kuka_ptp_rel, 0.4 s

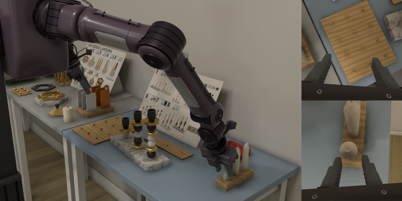R joints 74 74 -124 83 -12 0 93, 482 -477 72, 47 7 -88, 15 -99 0, 35. L joints 78 84 -109 130 -38 -23 90, 393 245 198, 38 -23 -90, -51 -86 0, 70. Torso joints 919. Base. Camera -393 -1138 709, 60 72 -34, 77 -64 0

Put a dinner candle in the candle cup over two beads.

R: PTP_REL {A1 -1.69, A2 -3.45, A3 0.64, A4 -3.88, A5 0.70, A6 1.12, A7 1.43}
R: GRIP(15.5)
L: PTP_REL {A1 -0.02, A2 0.12, A3 -0.02, A4 0.14, A5 0.04, A6 -0.07, A7 -0.05}
